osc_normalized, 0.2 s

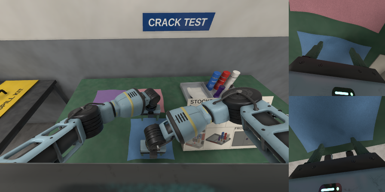R 275 -38 31, 1 0 -100, 2 -100 0, 86. L 483 -34 30, 0 1 -100, 2 -100 -1, 86. Base. Head 0 46. Camera 96 0 642, 70 0 -72, 0 -100 0

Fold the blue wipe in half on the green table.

[0.025, 0.018, -0.044, 0.000, 0.000, 0.000, -0.55, 0.001, 0.018, -0.044, 0.000, 0.000, 0.000, -0.56, 0.000, 0.000, 0.000, 0.000, 0.000]
